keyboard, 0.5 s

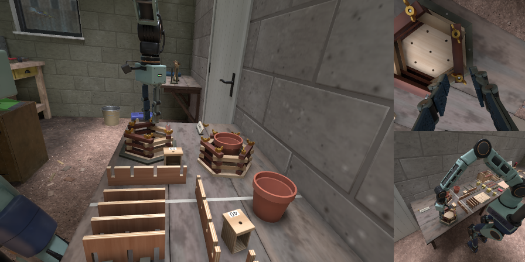R -150 235 682, 0 100 0, -77 0 64, 39. Base. Camera 334, 3 38 92, 100 -8 0

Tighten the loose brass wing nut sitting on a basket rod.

> d1 q19 x32
